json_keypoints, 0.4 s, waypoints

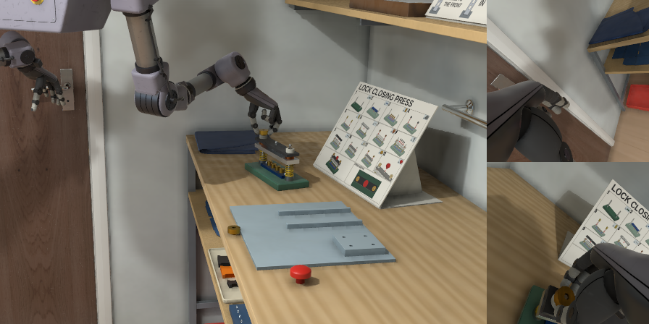R 542 -320 127, -1 1 -100, 62 -78 -1, 22, tips 15 28 124, 22 66 125, 5 65 125, -12 42 56, -28 40 51. L 320 340 175, 0 0 -100, -100 0 0, 96, tips 15 12 123, 26 -105 124, 5 -106 125, -16 -106 122, -40 -102 103. Base. Camera -1264 -1224 589, 85 46 -27, 48 -88 1
{"right": {"points": [542.9, -320.6, 246.7, 528.8, -303.0, 126.9, 555.1, -336.2, 126.4], "thumb": [14.8, 28.2, 124.0], "index": [22.2, 66.2, 125.3], "middle": [5.0, 64.8, 124.9], "ring": [-11.7, 42.2, 55.9], "little": [-27.7, 39.8, 51.3]}, "left": {"points": [319.8, 340.1, 294.8, 261.9, 340.5, 174.7, 377.9, 340.5, 174.9], "thumb": [15.0, 12.0, 123.1], "index": [25.9, -105.4, 124.4], "middle": [5.0, -106.2, 125.3], "ring": [-16.1, -106.4, 121.7], "little": [-39.7, -102.0, 103.2]}, "base": [0.0, 0.0, 0.000]}

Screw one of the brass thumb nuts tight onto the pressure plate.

{"right": {"points": [544.3, -318.8, 247.3, 546.7, -305.6, 127.3, 540.3, -332.5, 127.4], "thumb": [17.2, 44.2, 119.1], "index": [21.2, 57.6, 123.1], "middle": [5.0, 57.4, 122.1], "ring": [-11.6, 42.3, 55.8], "little": [-27.4, 39.9, 51.1]}, "left": {"points": [319.9, 339.8, 294.7, 262.1, 339.9, 174.6, 378.1, 339.9, 174.7]}, "base": [-0.1, 0.0, 0.000]}
